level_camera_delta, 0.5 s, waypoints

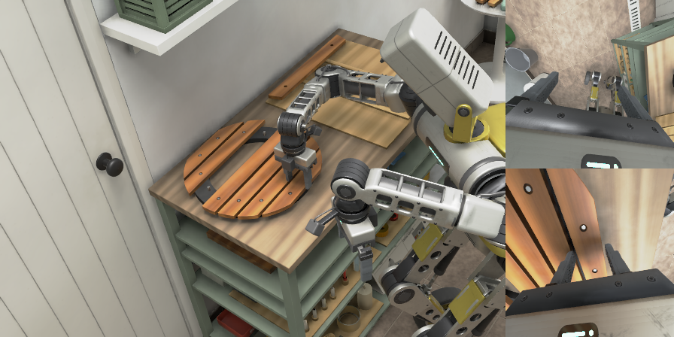R -54 1304 1339, 1 100 1, 80 0 -60, 55. L 58 1046 849, 0 100 0, -26 0 96, 110. Base. Camera 1349, -10 68 73, 99 14 0

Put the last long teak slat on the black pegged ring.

R500488504500500500499 L500500500 B500500500
